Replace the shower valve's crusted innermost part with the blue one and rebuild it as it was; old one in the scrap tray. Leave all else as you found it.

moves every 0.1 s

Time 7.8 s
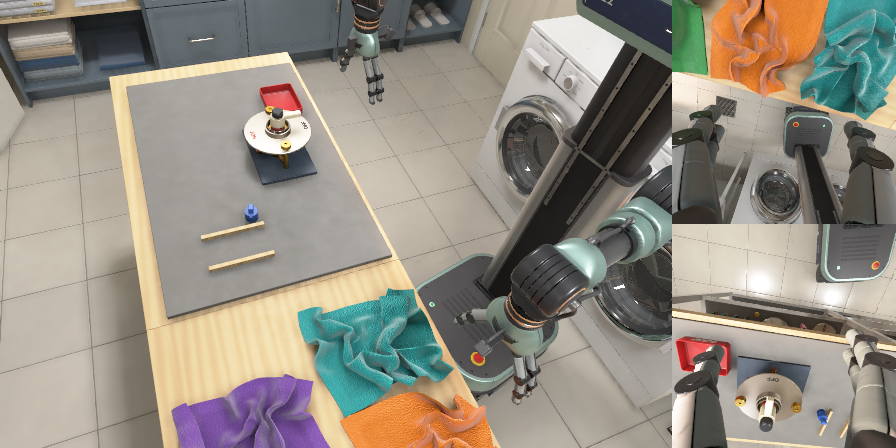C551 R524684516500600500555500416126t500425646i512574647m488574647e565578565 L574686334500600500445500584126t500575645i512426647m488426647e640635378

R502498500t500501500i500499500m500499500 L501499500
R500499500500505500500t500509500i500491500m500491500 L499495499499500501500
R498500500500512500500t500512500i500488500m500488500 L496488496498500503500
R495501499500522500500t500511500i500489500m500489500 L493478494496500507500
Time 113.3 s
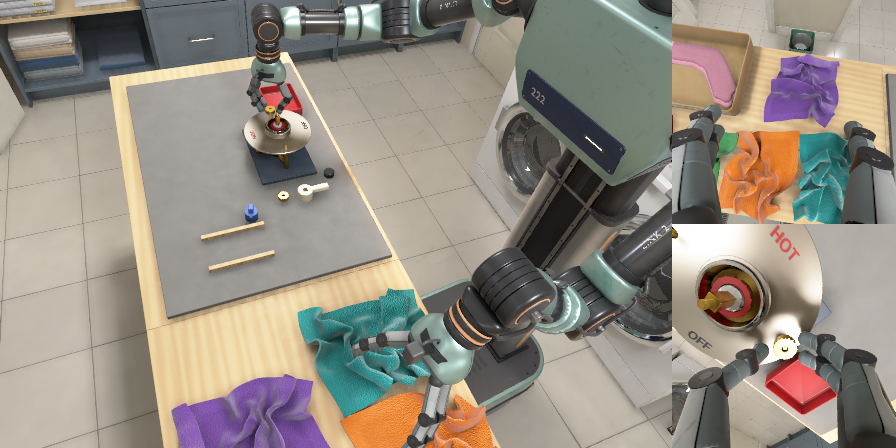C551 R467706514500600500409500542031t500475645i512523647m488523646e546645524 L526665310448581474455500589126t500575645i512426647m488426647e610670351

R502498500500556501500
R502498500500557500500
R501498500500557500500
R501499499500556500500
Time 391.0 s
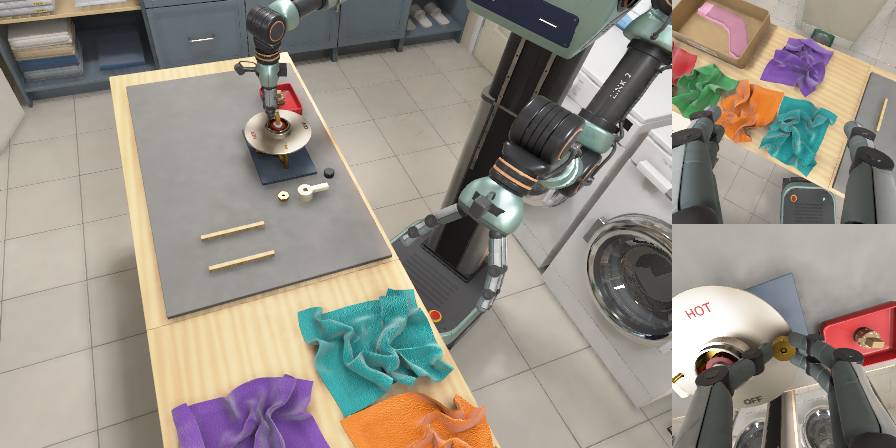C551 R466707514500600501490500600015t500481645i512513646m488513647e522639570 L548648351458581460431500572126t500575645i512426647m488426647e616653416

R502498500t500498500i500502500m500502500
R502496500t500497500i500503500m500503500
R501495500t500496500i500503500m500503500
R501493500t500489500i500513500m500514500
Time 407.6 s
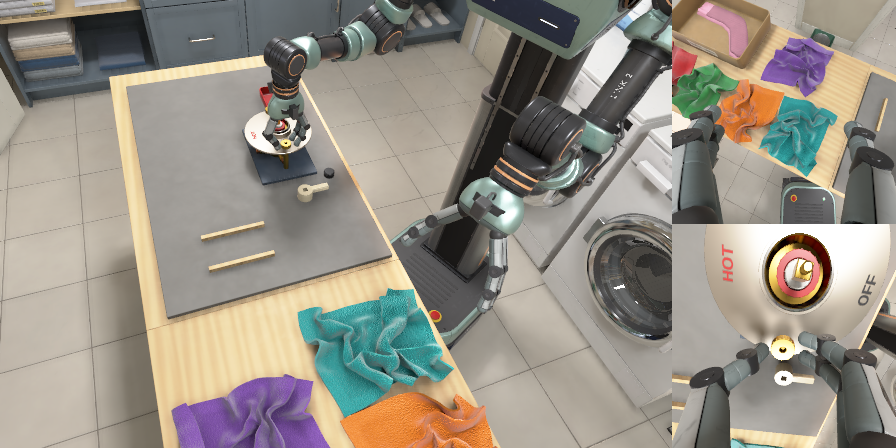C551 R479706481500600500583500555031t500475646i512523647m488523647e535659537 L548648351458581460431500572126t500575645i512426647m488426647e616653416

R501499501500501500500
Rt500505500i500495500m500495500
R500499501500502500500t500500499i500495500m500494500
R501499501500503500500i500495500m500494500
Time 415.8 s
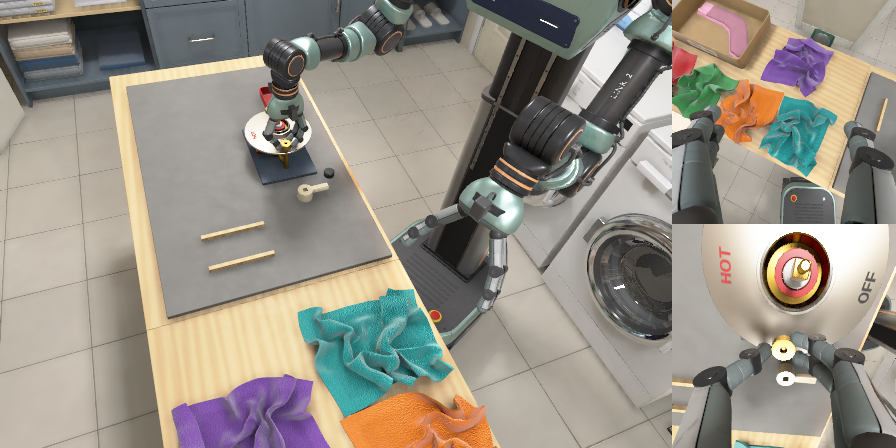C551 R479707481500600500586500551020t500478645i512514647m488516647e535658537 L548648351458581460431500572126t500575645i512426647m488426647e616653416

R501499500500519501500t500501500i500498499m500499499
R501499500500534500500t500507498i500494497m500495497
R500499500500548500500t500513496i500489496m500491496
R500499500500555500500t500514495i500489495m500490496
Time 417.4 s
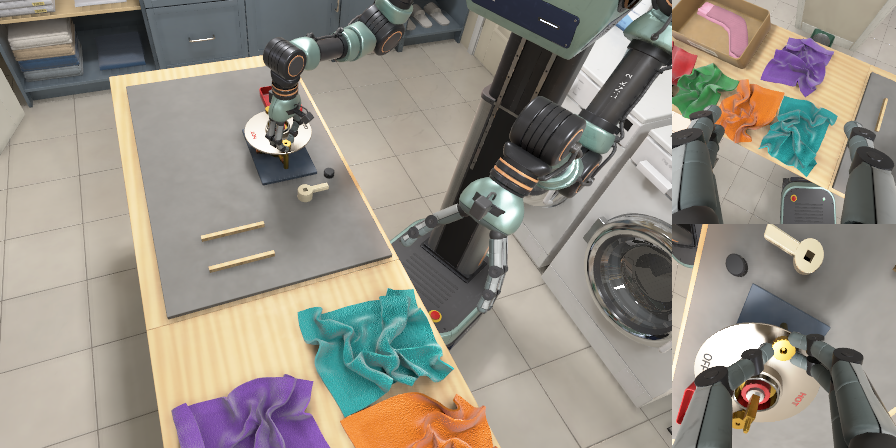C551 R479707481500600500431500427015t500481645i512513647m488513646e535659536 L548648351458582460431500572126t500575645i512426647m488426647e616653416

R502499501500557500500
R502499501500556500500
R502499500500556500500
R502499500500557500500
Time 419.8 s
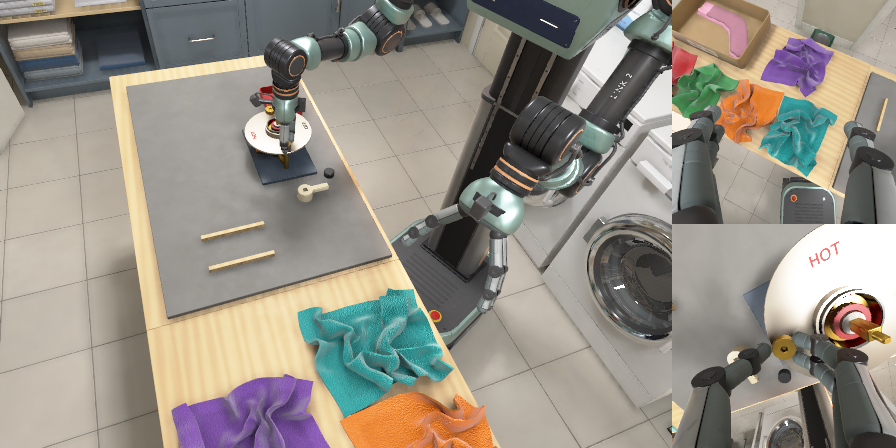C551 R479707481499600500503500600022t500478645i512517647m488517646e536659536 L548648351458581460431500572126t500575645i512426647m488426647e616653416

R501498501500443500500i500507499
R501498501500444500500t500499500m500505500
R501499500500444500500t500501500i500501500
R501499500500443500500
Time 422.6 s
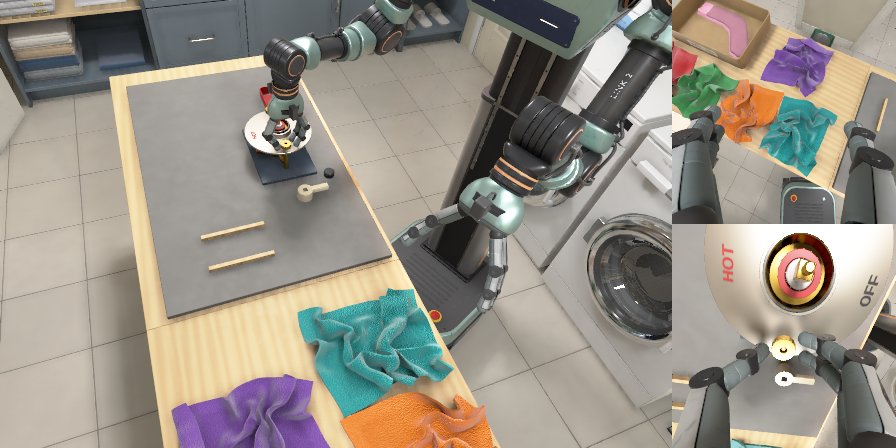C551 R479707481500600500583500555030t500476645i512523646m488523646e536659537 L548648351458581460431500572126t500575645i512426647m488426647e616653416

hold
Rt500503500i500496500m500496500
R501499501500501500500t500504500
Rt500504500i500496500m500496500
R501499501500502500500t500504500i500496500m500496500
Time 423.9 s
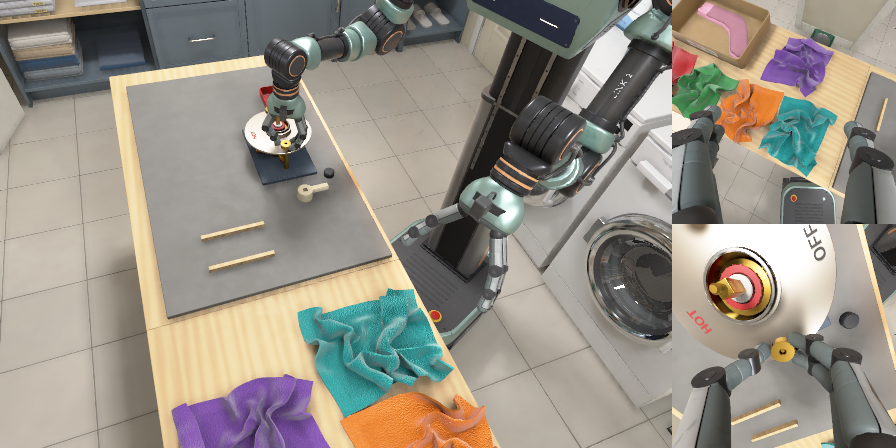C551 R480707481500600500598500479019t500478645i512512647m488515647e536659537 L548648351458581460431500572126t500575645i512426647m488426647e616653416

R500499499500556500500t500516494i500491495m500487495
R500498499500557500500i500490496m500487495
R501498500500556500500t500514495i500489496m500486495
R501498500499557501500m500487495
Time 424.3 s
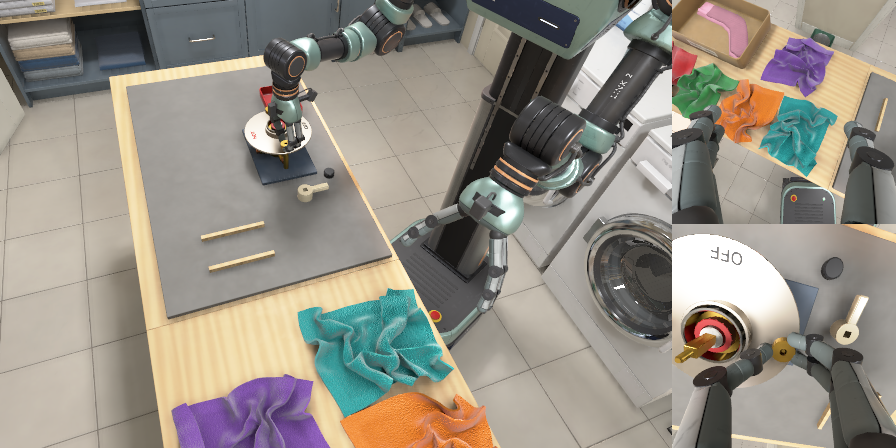C551 R480707481500600500552500415015t500480645i512511646m488514646e536659536 L548648351458582460431500572126t500575645i512426647m488426647e616653416

R500498500500557501500
R500498501500556500500t500509497i500494497m500491496
R500498501500556500500t500511496i500492497m500490496
R500498501500557500500t500513495i500491496m500488495
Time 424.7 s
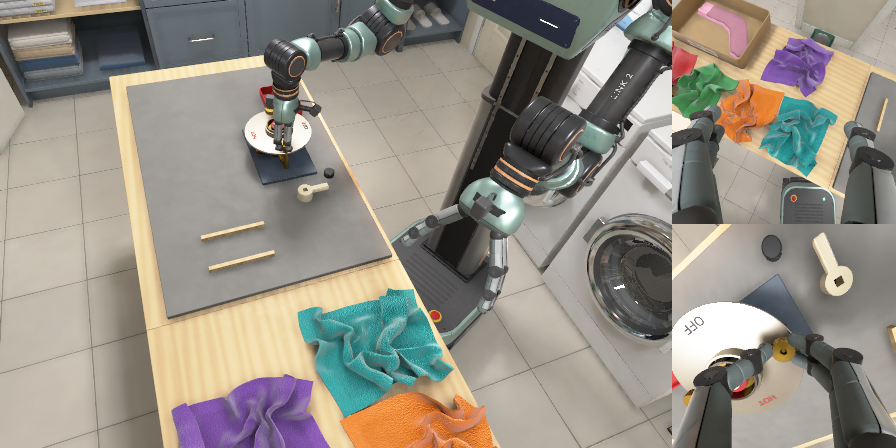C551 R480707480500600500476500403016t500480645i512512646m488514646e536659536 L548648351458582460431500572126t500575645i512426647m488426647e616653416

R500498501500556500500t500514495i500489496m500487495
R501498502500558500500
R501498502500557500500
R501498502500557500500
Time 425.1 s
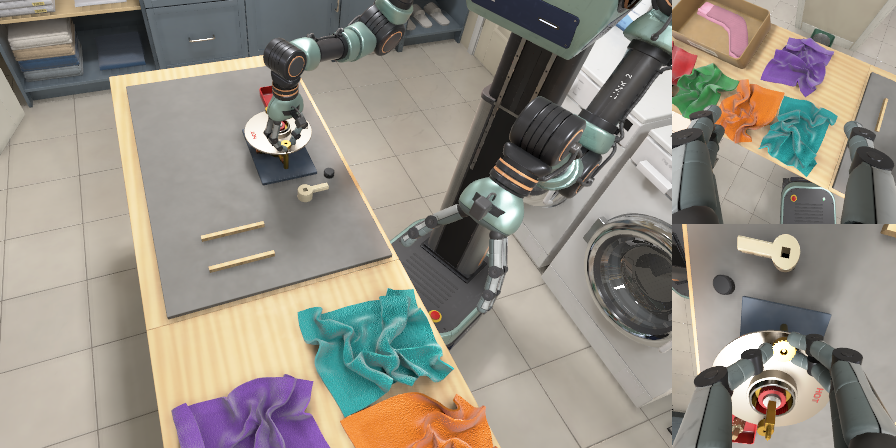C551 R479707480500600500413500451015t500481645i512512646m488514646e536659536 L548648351458582460431500572126t500575645i512426647m488426647e616653416

R501498502500557500500
R502498502500556500500
R502498502500556500500
R502498502500556500500
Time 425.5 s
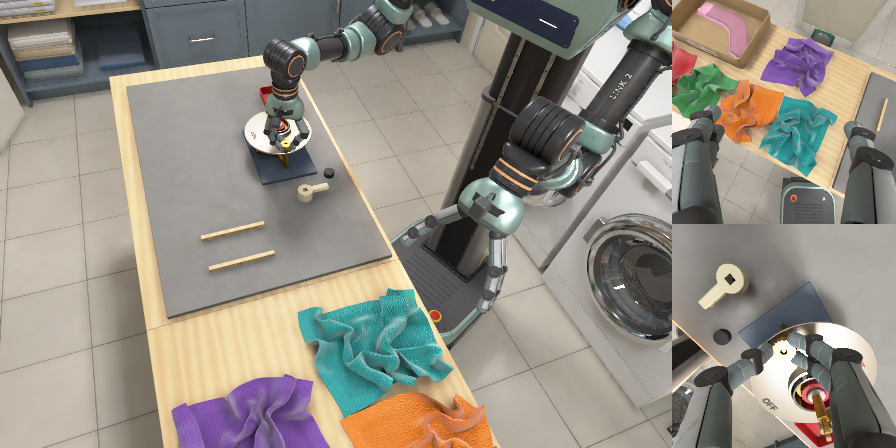C551 R479707480500600499404500529015t500481645i512512646m488514646e536659537 L548648351458582460431500572126t500575645i512426647m488426647e616653416

R502498502500557500500
R503498502500556500500
R503498502500557499500
R503498501500557499500
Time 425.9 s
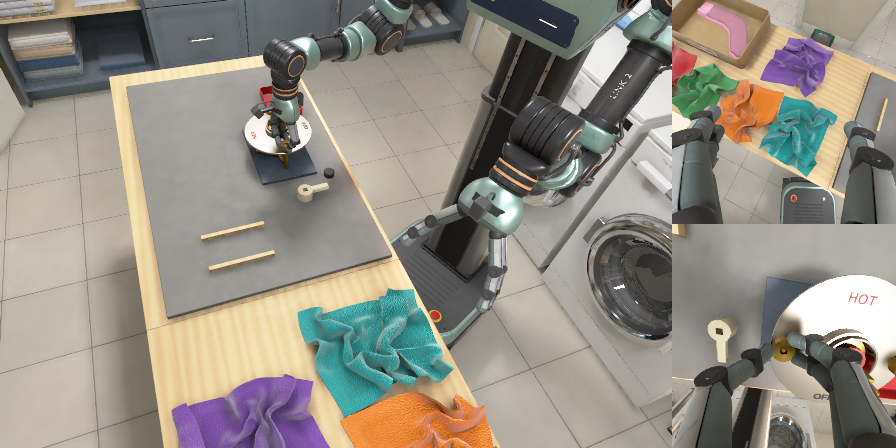C551 R479707481500600500455500589015t500480645i512512646m488514646e536659537 L548648351458582460431500572126t500575645i512426647m488426647e616653416

R503498501500557499500
R503498501500555500500
R503498501500557500500
R503498500500553500500
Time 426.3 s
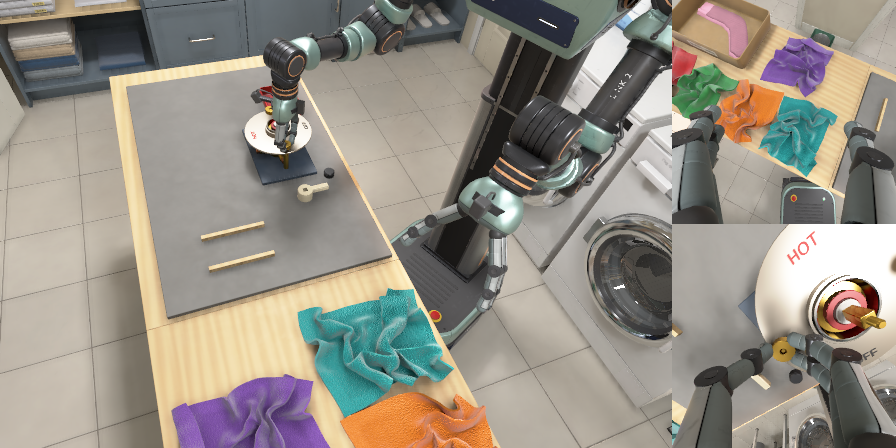C551 R479707481499600500532500595015t500480645i512511646m488514646e536659537 L548648351458582460431500572126t500575645i512426647m488426647e616653416

R503498500500534500500
hold
hold
hold
R503498500500498499500t500507498i500495498m500493498
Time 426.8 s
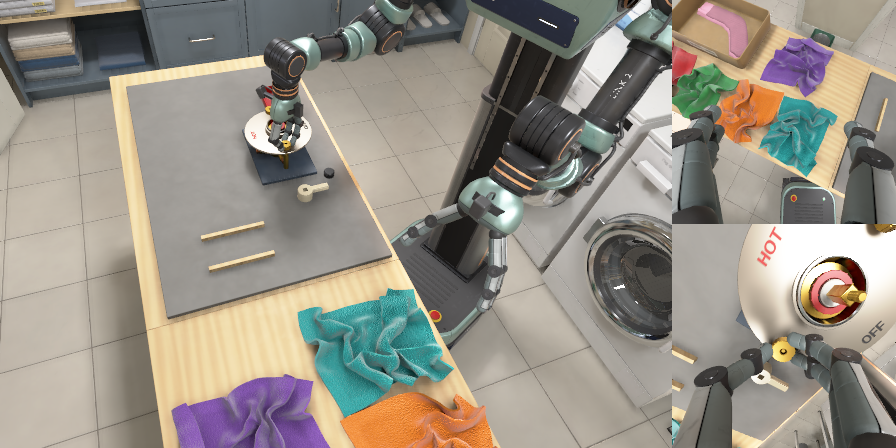C551 R479707481499600500552500586015t500480645i512511646m488514646e536659537 L548648351458582460431500572126t500575645i512426647m488426647e616653416

R503498499500496499500t500499500i500499500m500499500
R503498499500487500500t500499500i500502500m500502500
R502498499500476500500t500497500i500503500m500503500
R502498500500461500500t500497500i500503500m500504500
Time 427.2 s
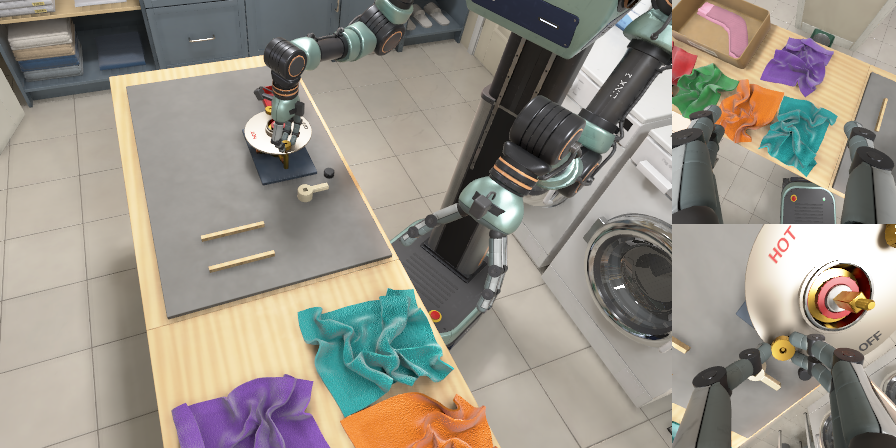C551 R479707481500600500536500593019t500478645i512514647m488515647e536659536 L548648351458581460431500572126t500575645i512426647m488426647e616653416

R502498500500450500500t500495500i500509500m500508500
R501498500500444500500t500498500i500510499
R501498500500444500500t500500501i500508499
R501498501500443500500t500501500i500503500
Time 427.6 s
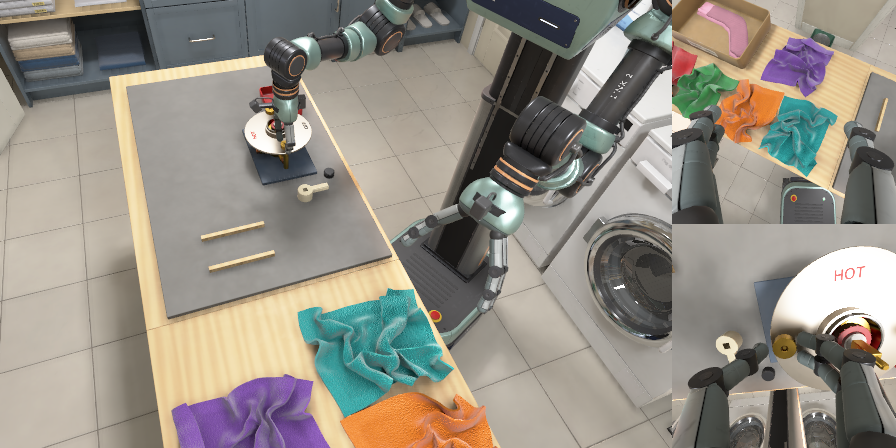C551 R479707481500600500472500596030t500475645i512522646m488522647e536659536 L548648351458582460431500572126t500575645i512426647m488426647e616653416

R501499501500444500500
R501499501500444500500
R501499501500444500500
R501499501500444500500
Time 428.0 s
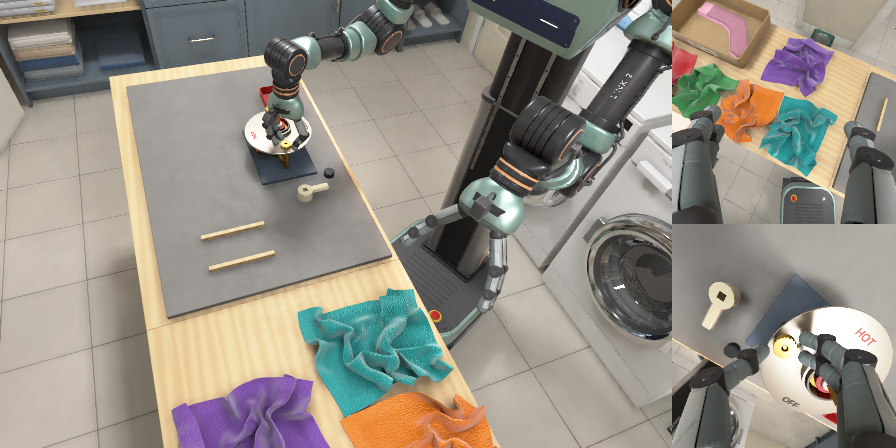C551 R479706481500600500407500538031t500476645i512524647m488523647e536659537 L548648351458581460431500572126t500575645i512426647m488426647e616653416

R501499500500444500500
R501499500500445500500
R501499500500443500500
R501499501500443500500
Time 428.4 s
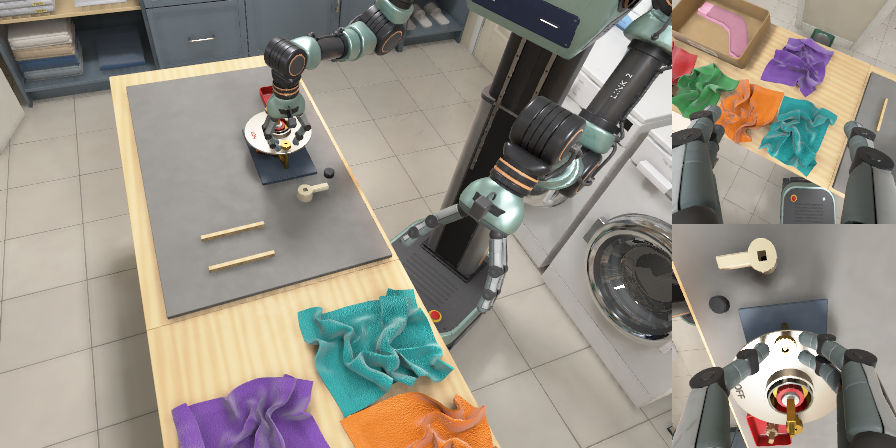C551 R480706481500600500405500470031t500476645i512524647m488523647e536659537 L548648351458581460431500572126t500575645i512426647m488426647e616653416

R500499501500443500500
R500499501500444500500
R501499500500445500500
R501499500500443500500
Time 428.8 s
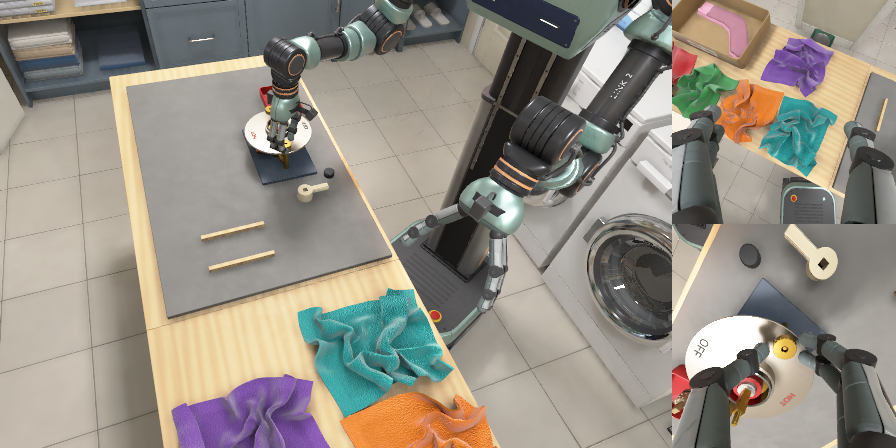C551 R479707481500600500465500406031t500476645i512524647m488523647e535658537 L548648351458581460431500572126t500575645i512426647m488426647e616653416

R501499500500443500500
R501499501500444500500
R501499501500444500500
R501499500500444501500
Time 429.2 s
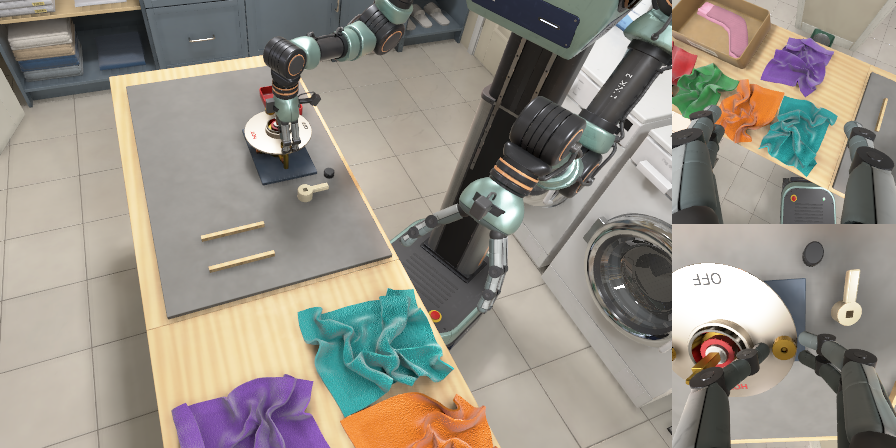C551 R479707481500600500544500410031t500476645i512524647m488523647e535658537 L548648351458581460431500572126t500575645i512426647m488426647e616653416

R501499500500444501500
R501499500500443500500
R501499501500443500500
R501500501500445500500
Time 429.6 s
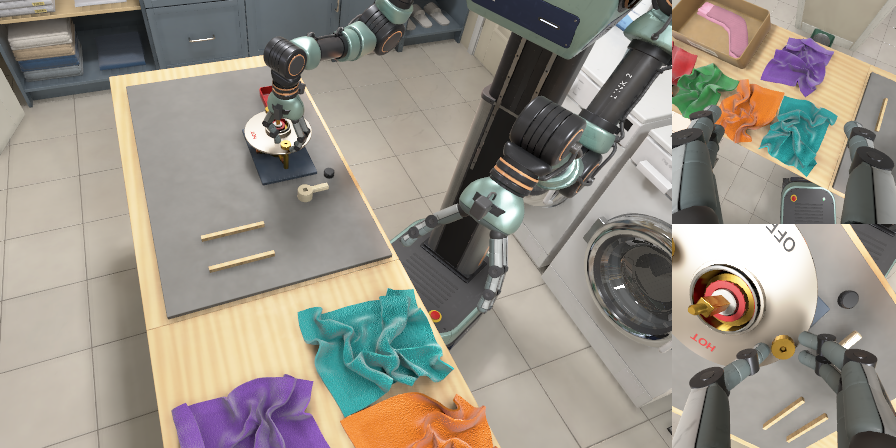C551 R479707481500600500595500470031t500476645i512524647m488523647e535658537 L548648351458581460431500572126t500575645i512426647m488426647e616653416

R501500501500445500500
R501500500500444500500
R501500500500448500500
R501499500500466501500
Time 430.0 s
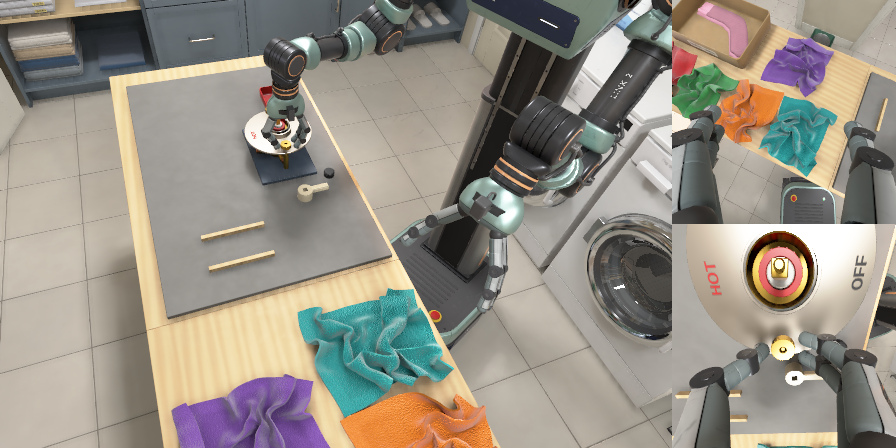C551 R479707481500600500589500545031t500476645i512524647m488523647e535659537 L548648351458581460431500572126t500575645i512426647m488426647e616653416

hold
R501499501500498500500
hold
hold
Rt500504500i500496500m500495500
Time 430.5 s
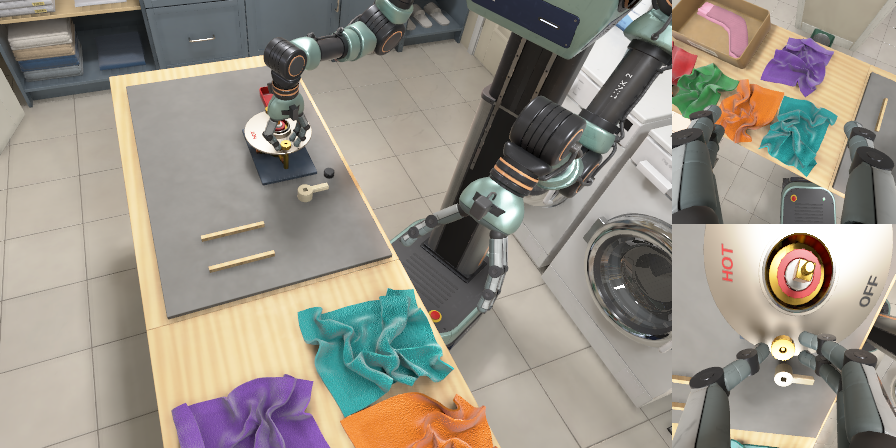C551 R479707481500600500583500556031t500476645i512524647m488523647e536659537 L548648351458581460431500572126t500575645i512426647m488426647e616653416

R501499500500501500500t500505500i500495500
R501499500500502500500i500495500m500495500
R501499500500502500500t500505500i500495500m500494500
R501499501500503500500t500499500i500495500m500495500
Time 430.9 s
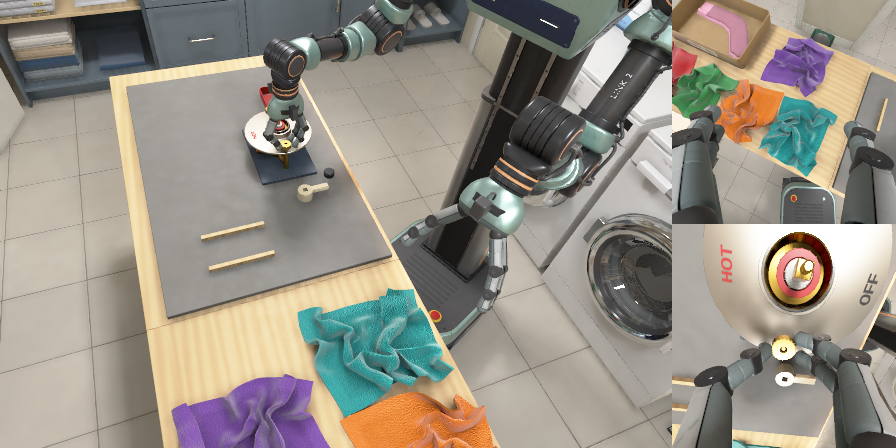C551 R479707481500600500584500554021t500480646i512519647m488518647e535659536 L548648351458582460431500572126t500575645i512426647m488426647e616653416

R501499501500505500500t500499500i500495500m500495500
R502499501500510500500i500495500m500494500
R501499501500519501500i500494500m500500499
R501499500500534501500t500505499i500497499m500497499
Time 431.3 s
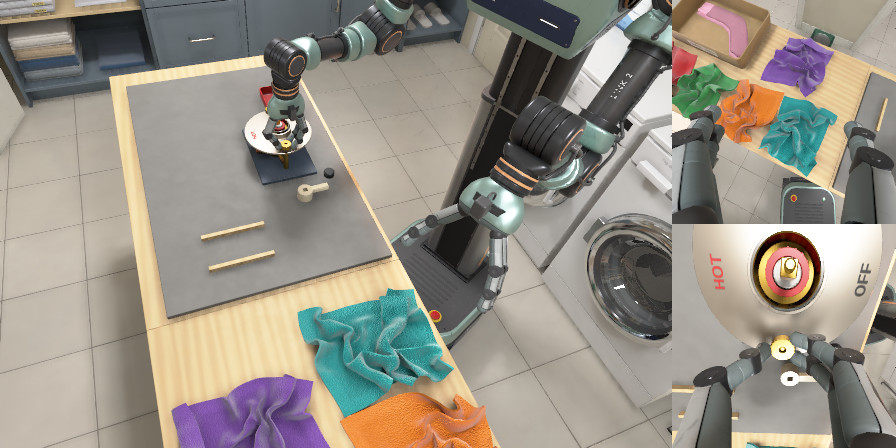C551 R480707481500600500591500541018t500478646i512514647m488514647e536659537 L548648351458581460431500572126t500575645i512426647m488426647e616653416

R500499500500548500500t500514495i500492496m500491496
R501499500500554500500t500522491i500487493m500484493
R501499500500555500500t500517493i500489495m500487495
R501499500500556500500m500486495
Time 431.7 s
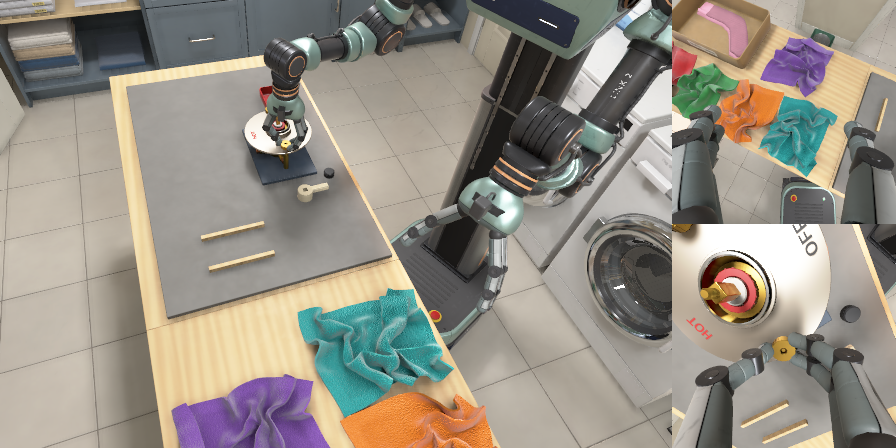C551 R479707481500600500598500480015t500481645i512512646m488513646e536659536 L548648351458582460431500572126t500575645i512426647m488426647e616653416

R501498500499556500500t500516494i500489496m500486495
R501498500500557500500t500517493i500488495
R501499500500557500500m500485494
R501499500500555500500t500518493
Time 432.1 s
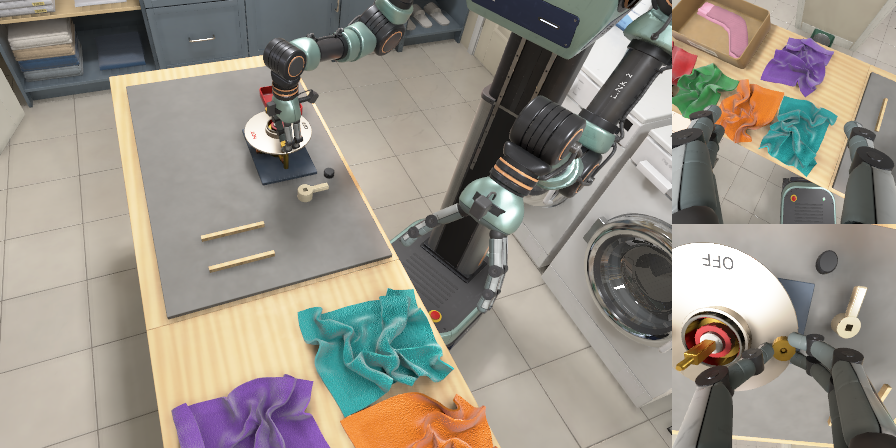C551 R479707481500600500553500415015t500481645i512512646m488513647e536659536 L548648351458581460431500572126t500575645i512426647m488426647e616653416

R501499501500555501500i500487495
R501499501500555500500t500519492
R501499501500556500500i500486494m500484493
R501499501500557500500
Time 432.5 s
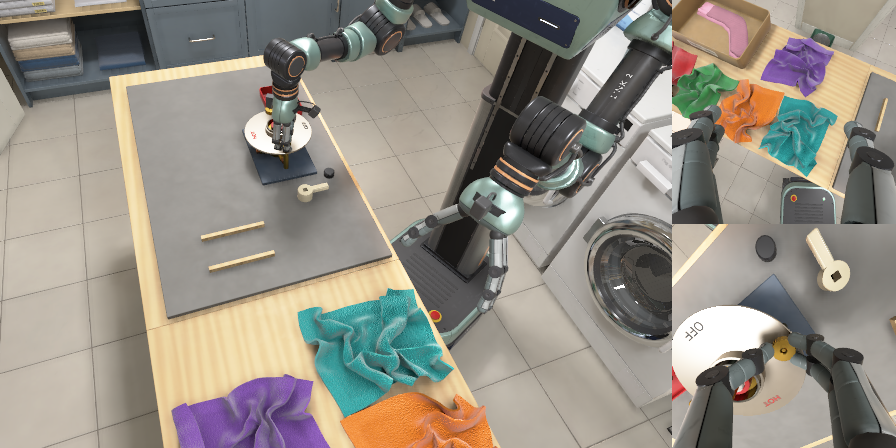C551 R479707481500600500468500405014t500481645i512512646m488513647e536659536 L548648351458582460431500572126t500575645i512426647m488426647e616653416

R501499501500556500500
R501499501500555500500t500520491m500483493
R501498501500554500500
R502498501500542500500t500521490i500484493m500482492
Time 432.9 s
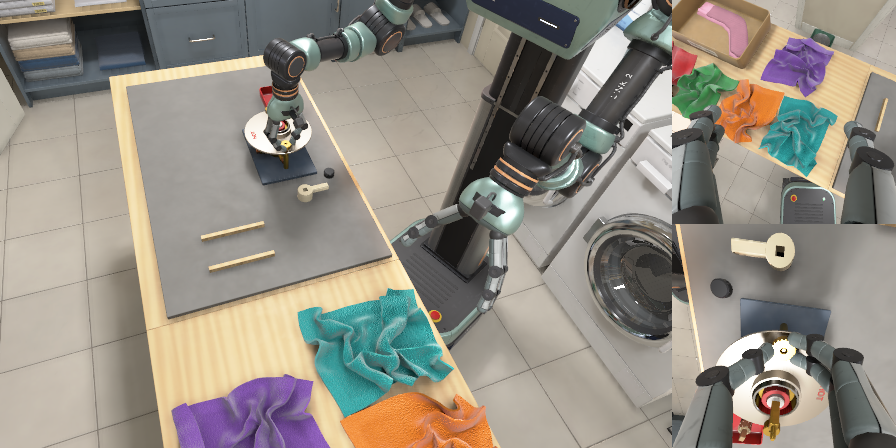C551 R479707481500600500415500448014t500482645i512512646m488513647e536659536 L548648351458582460431500572126t500575645i512426647m488426647e616653416

R502499501500530500500t500522490m500481492
R502499501500523500500
R502498501500522500500
R502498501500522500500
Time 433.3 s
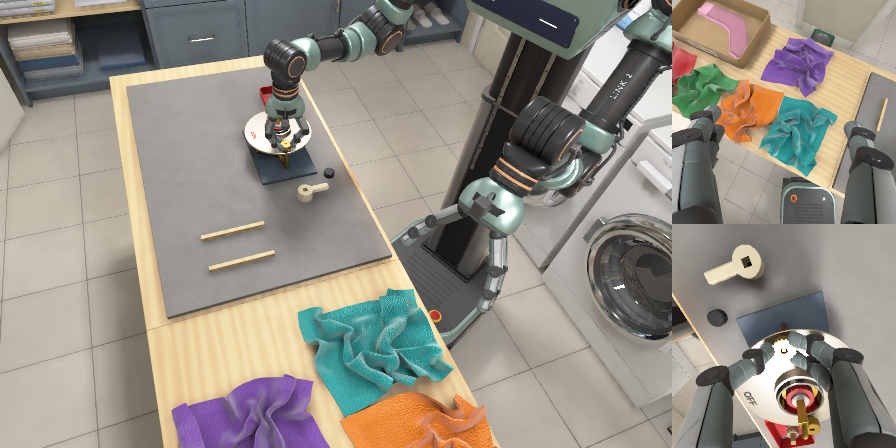C551 R479707481500600500400500493014t500482645i512512646m488513647e536659536 L548648351458582460431500572126t500575645i512426647m488426647e616653416

R502499501500521500500
R502499501500521500500
R502498501500521500500
R502498501500522500500
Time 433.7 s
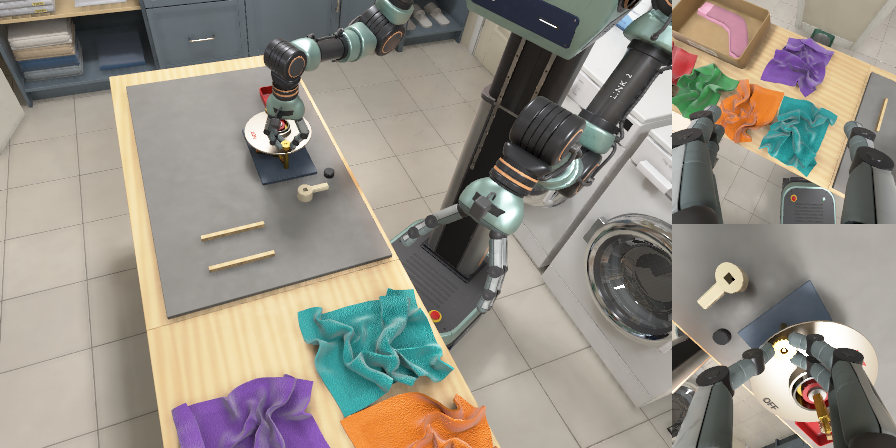C551 R479707481500600500402499519014t500482645i512512646m488513647e536659536 L548648351458582460431500572126t500575645i512426647m488426647e616653416

R502499501500522500500
R502499501500521500500
R502498501499521500500
R502498501499521500500
